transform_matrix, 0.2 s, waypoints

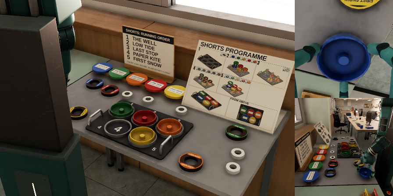R 410 260 38, 0 0 -100, -88 48 0, 93, tips 0 -54 153, 47 27 152, -48 28 153. Base. Camera -874 -559 954, 81 24 -53, 26 -96 -2
matrix: -0.478 -0.879 -0.003 0.410 -0.879 0.478 -0.002 0.260 0.003 0.002 -1.000 0.038; gripper: 0.093; thumb: 0.000 -0.054 0.153; index: 0.047 0.027 0.152; middle: -0.048 0.028 0.153
base: 0.000 0.000 0.000

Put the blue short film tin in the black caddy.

matrix: -0.477 -0.879 -0.003 0.409 -0.879 0.477 -0.003 0.255 0.004 0.002 -1.000 0.064; gripper: 0.078; thumb: 0.000 -0.048 0.153; index: 0.032 0.019 0.151; middle: -0.034 0.020 0.151
